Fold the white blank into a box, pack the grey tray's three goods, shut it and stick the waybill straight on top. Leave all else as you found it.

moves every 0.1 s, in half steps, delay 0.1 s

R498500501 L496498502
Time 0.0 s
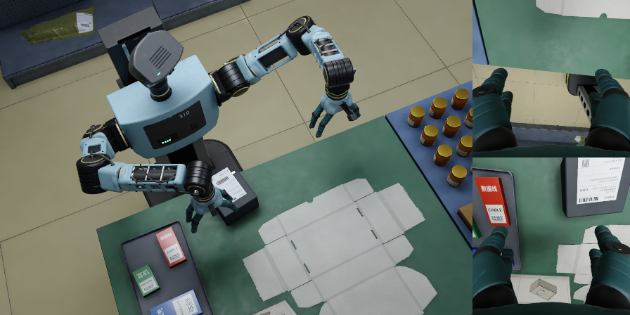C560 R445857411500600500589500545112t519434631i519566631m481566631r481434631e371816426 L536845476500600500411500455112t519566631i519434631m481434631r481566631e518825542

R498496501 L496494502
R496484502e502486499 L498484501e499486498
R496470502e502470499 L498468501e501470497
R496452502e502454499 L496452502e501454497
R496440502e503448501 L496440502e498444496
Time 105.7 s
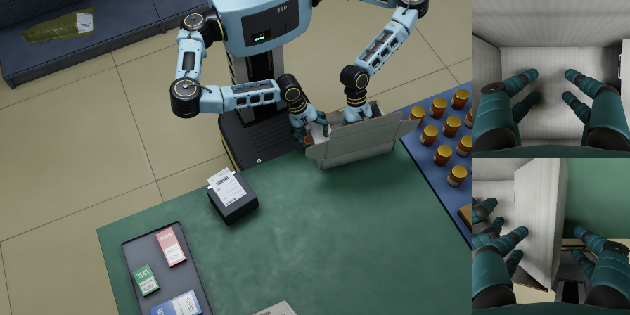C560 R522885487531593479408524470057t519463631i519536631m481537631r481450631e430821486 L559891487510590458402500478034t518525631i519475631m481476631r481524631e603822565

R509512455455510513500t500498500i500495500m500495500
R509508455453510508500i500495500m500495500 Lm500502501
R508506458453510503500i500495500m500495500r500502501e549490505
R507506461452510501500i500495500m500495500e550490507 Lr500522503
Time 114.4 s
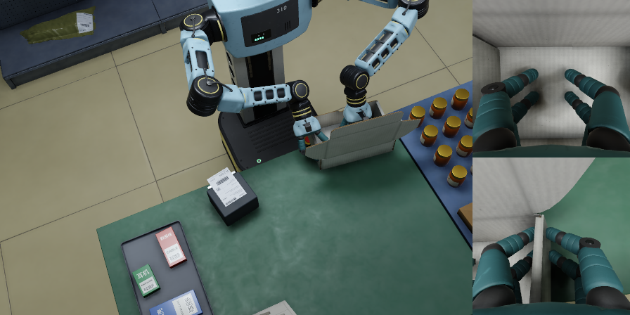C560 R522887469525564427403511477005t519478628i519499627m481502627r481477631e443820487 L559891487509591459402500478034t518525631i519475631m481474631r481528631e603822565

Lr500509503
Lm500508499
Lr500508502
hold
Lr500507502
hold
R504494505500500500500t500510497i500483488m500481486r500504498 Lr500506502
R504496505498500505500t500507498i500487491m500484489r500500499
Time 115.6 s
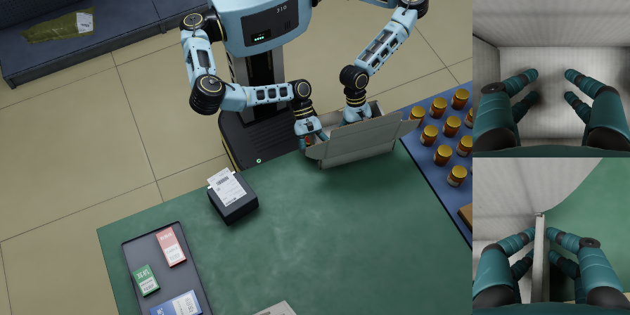C560 R522887469521564426403505477006t519478628i519500627m481501627r481474631e446819487 L559891487509590458402500478034t518525631i519475631m481474631r481528631e603822565

R506520504t500502500i500492495m500492495
R506526504m500493496r500502500
R506526504i501493496 Lr500505502
R508524503501500502500t500501500i500490493m500491494r500499500 Lr500505502
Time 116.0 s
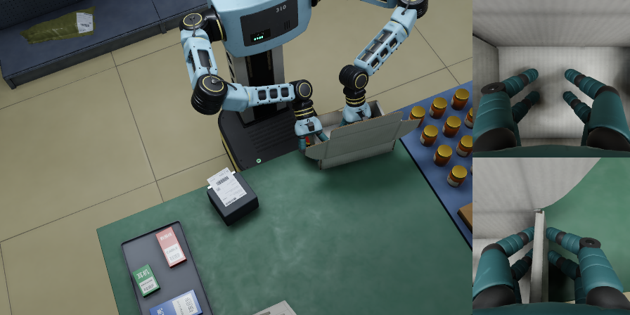C560 R522889469520564426403503477007t519477629i519499627m481500626r481474632e447820487 L558891487509590458403499477034t518525631i519475631m481475631r481526632e603822565

R507522501
Rm500492495
Ri500491495
hold
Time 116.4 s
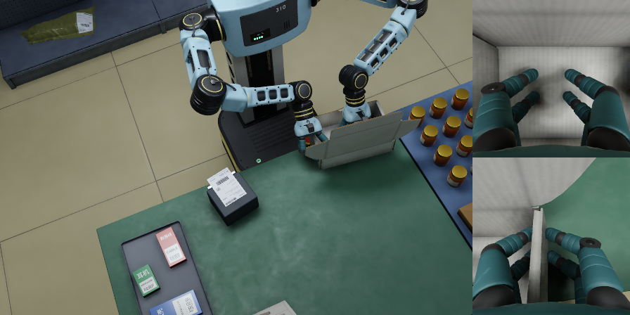C560 R522890469520566427403503477007t519475629i519499626m481500626r481473632e447821487 L558891487509590458403500477034t518525631i519475631m481475631r481526632e603822565

hold
R509520500
R509524500
R509528500 Lm500507499
R509532500 Lr500505502
Lr500505501
hold
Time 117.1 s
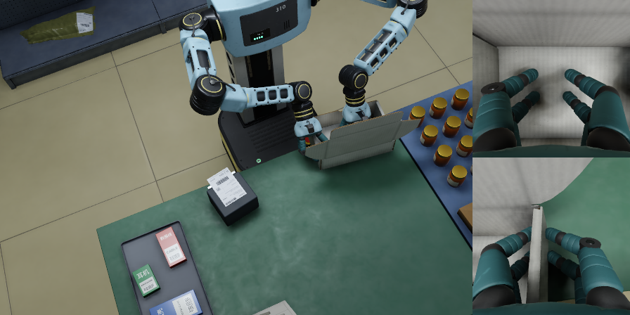C560 R522890469520567428403504477007t519475629i519499626m481500626r481473632e446821487 L558891487509590458403500477034t518525631i519475631m481475631r481525632e603822565

R509528500
Lm500506499
hold
Lr500504502
Lm500505500
hold
R509522500t500501500i500496498m500496498
R509516500t500501500i500501500m500501500 Lm500505500
R509508500i500499500m500499500 L503528501
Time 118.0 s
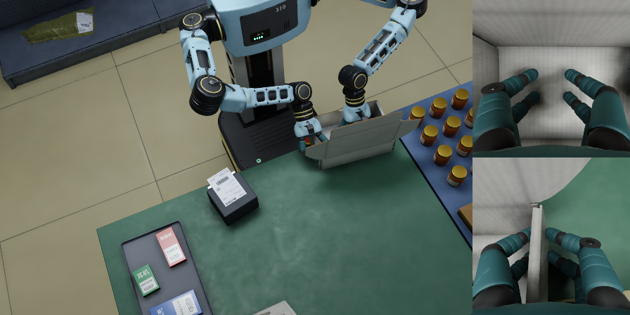C560 R522890469520568429403504477007t519475629i519499626m481500626r481473632e446821487 L558891487510590458403500477034t518525631i519475631m481475631r481526631e603822564

R508500498t500501500m500499500
R509492500i500498499 Lm500504500
R512488501488502503500m500498499
R515484504491504504500
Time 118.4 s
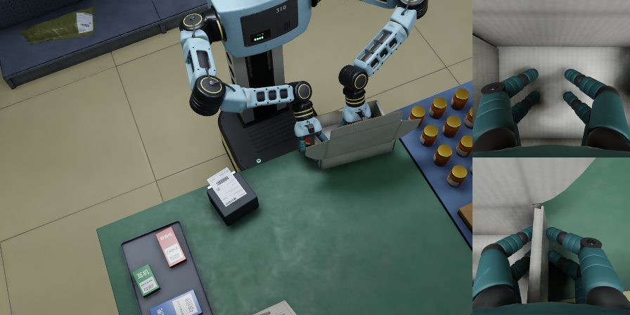C560 R522890469520567428403504476009t519475629i519501627m481502627r481473632e446821487 L558891487510590458403500477034t518525631i519475631m481476631r481526631e603822565

R521484507493504508500i500496498m500497498 Lr500503503
R522488509t500502500m500496498r500503500 Lm500503501
Rt500504499i500493496m500494497
Rt500506500i500490495m500492496r500503500
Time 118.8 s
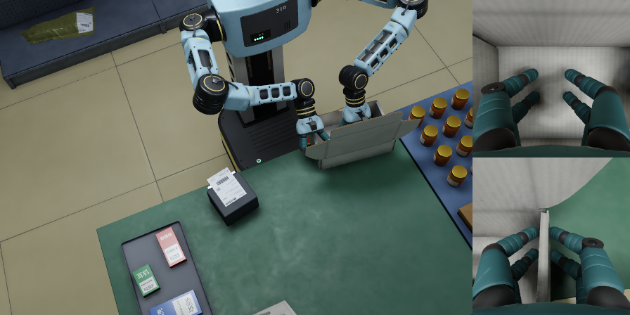C560 R523888470518565426403500477013t519476629i519505629m481505628r481474632e449820488 L558891487509590458403500477034t518525631i519475631m481475631r481525631e603822565

R513498503496502502500i500487494m500490495
Rt500503500i500486493m500488494
R513498503i500485492m500487493 Lr500505502
Ri500485491m500488493 Lr500507502
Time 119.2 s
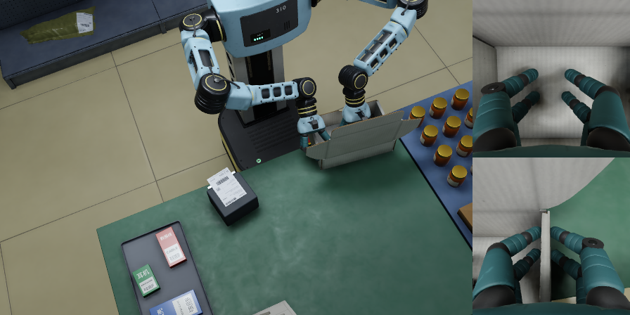C560 R524887470517565426403499477007t519481629i519504629m481505628r481476632e450820488 L558891487509591459403500477034t518525631i519475631m481476631r481523631e603822565

Rt500497502i500501501m500503502r500508499 Lm500500501r500509502
Rt500497502i500504502m500506503
Rt500499501i500502501m500504502r500505498 Lm500497502r500511503
Rt500508497i500489494m500490495r500515494 Lm500496502r500512503
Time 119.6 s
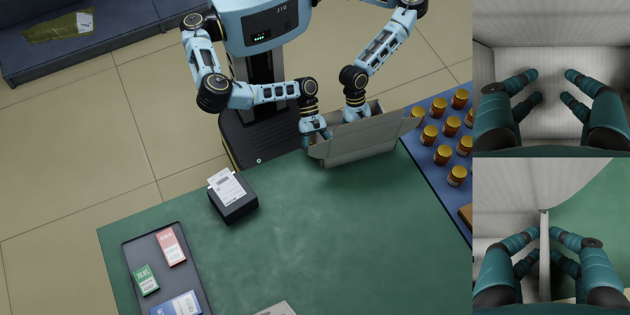C560 R525887470516565425403499478011t519478631i519505630m481506629r481479632e451820488 L558891487509591459403500477034t518525631i519475631m481479630r481521630e603822565

Rt499517493i500477486m500478487r500526487 Lm500494502r500512503
Rt499519491i500472481m500473482r500530484 Lm500493502r500513503
Rt500515494i500473482m500475484 Lm500492502r500514503
R503500501t500513495r500526487 Lm500491503
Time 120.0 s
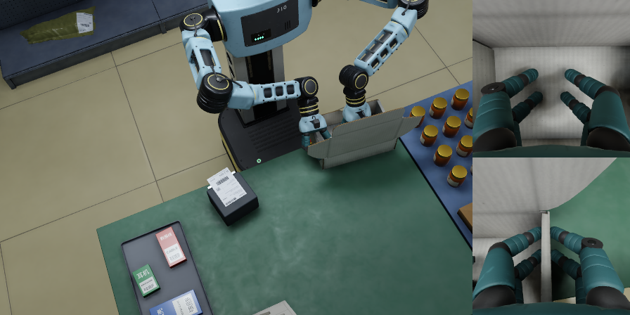C560 R525887470516564425403499478004t519484629i519504629m481505629r481485630e451820488 L559891487509591459403500477034t518525631i519475631m481480630r481522630e603822565

Lm500490503r500516504
hold
Lm500489503r500518503
Lm500488503
Lm500487503r500519503
Lm500486503r500520503
Ri500476484m500477485r500525487 Lm500485503r500521503
R503504501t500512495i500477485m500478486r500524488 Lm500484504r500522504
R503510501t500511496m500479487r500523489 Lm500483504r500523504
R504516500i500478486r500522489 Lm500482503r500524503
R504522500m500480488r500522490 Lm500481503r500525503
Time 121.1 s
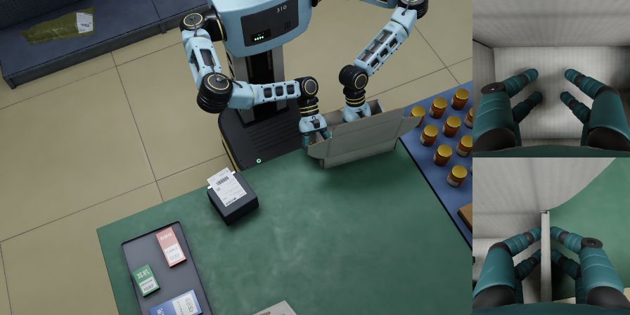C560 R525887470516564425402499478003t519484629i519504629m481504629r481485630e451820488 L558891487510591459403500477034t518525631i519475631m481479630r481521630e603822564

R504528500t500510496i500479487r500521490 Lm500480503r500526503
R504532500e515508504 Lm500479503r500527503
R504534500e515508504 Lm500479503r500527503
Re513508503 Lr500527502
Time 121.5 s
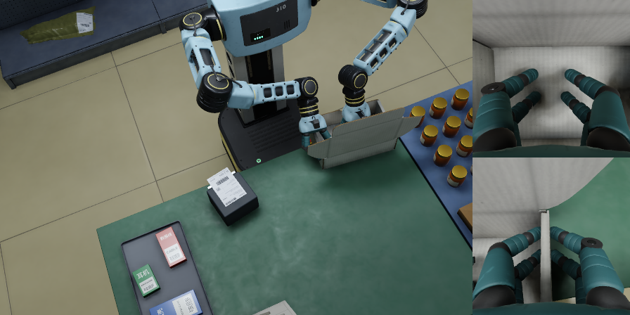C560 R525888470516564425402500478004t519484629i519504629m481504629r481485630e451820488 L558891487510590458403500477034t518525631i519475631m481476631r481523631e602822564

Lm500481502
Ri500480488m500481489 Lr500526502
Lr500524501
Lm500486501r500522501
hold
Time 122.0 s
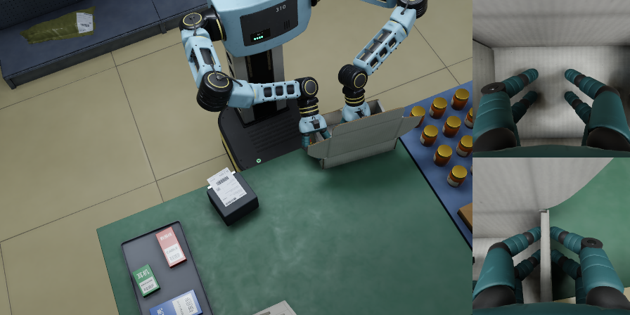C560 R525888470516565426402500478004t519484629i519504629m481504629r481485630e451819489 L558891487510590458403500477034t518525631i519475631m481472632r481528632e603823564

Lm500487501r500521501
R506530499 L505518497
R504524500 L511488499500498500500m500488501r500520501e504488507
R504518500498500501500 L505458502502494499500m500489501r500519501e500472504
R502512499 L485434501504490500500m500497501r500511500
R500508500 L461424501507486501500m500509499r500488499
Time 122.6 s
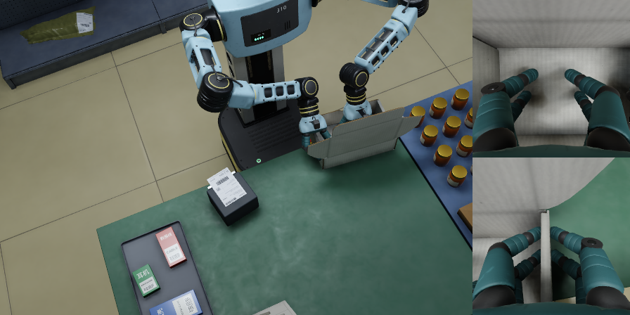C560 R525888470516565426402500478004t519484628i519504629m481505629r481485629e451819489 L559888488510591459403500476034t518525631i519475631m481461633r481545633e603821565

R496502497498498501500 L440428500511482504500m500512499r500481499
R488500490500494500500 L437430504511482504500m500511498r500482498
R473500477500488500500 L447428515513484505500m500507499r500489499
R459500467498484501500 L465426528516490505500
